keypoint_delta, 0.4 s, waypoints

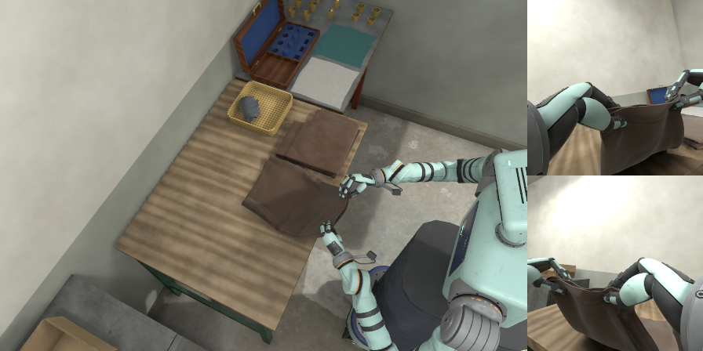R 210 1147 578, -68 46 -57, -71 -62 34, 0, tips 12 29 105, 18 40 105, 3 40 106. L 152 1156 478, -2 50 87, 70 63 -34, 1, tips 12 -28 105, 18 -42 106, 5 -41 106. Base. Camera 2148, -4 86 50, 100 5 0

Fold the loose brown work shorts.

R481465505524516491521523494t505535481i495477486m502488493 L482468506524514487526525486t505462480i496523487m499512493
